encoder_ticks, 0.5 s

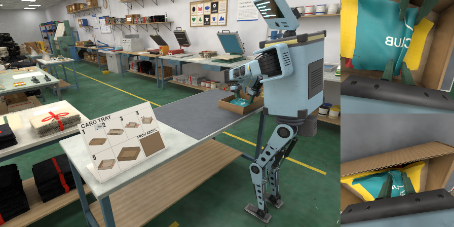R joints 77 28 -90 82 -96 86 53, 431 -154 844, -27 0 -96, 0 -100 0, 28. L joints 79 -11 -107 89 -128 80 -71, 311 -148 845, 27 -6 -96, -2 -100 6, 20. Torso joints 505. Base. Camera -520 1402 1474, 71 -58 -40, -65 -76 -5
2928,2368,1024,2976,955,3023,2657,28,2942,1918,830,3060,588,2954,1237,20,505,0,0,2048

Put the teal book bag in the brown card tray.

2952,2397,1035,3017,969,3049,2666,28,2966,1908,860,3066,627,2981,1227,20,505,0,0,2048
